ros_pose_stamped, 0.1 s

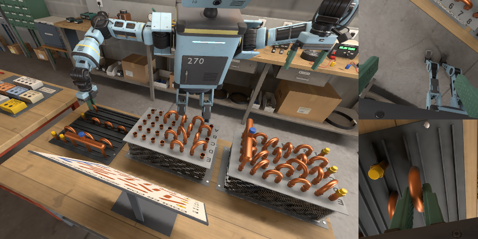R 233 -662 77, 1 -1 -100, -94 35 -1, 14. L 409 331 440, 0 0 -100, 0 -100 0, 110. Base. Camera 1027 -200 705, -74 6 -67, 4 100 5
right_pose: {position: {x: 0.2327, y: -0.6618, z: 0.0774}, orientation: {x: -0.572, y: 0.820, z: -0.004, w: 0.001}}
right_gripper: {position: 0.0145}
left_pose: {position: {x: 0.4090, y: 0.3314, z: 0.4400}, orientation: {x: -1.000, y: 0.000, z: 0.001, w: 0.002}}
left_gripper: {position: 0.1100}
base: {forward: 0.0000, left: 0.0000, turn_left: 0.000}

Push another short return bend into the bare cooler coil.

right_pose: {position: {x: 0.2542, y: -0.6181, z: 0.1044}, orientation: {x: -0.618, y: 0.786, z: 0.000, w: 0.004}}
right_gripper: {position: 0.0005}
left_pose: {position: {x: 0.4093, y: 0.3315, z: 0.4399}, orientation: {x: -1.000, y: 0.000, z: 0.001, w: 0.001}}
base: {forward: -0.0001, left: -0.0001, turn_left: 0.000}
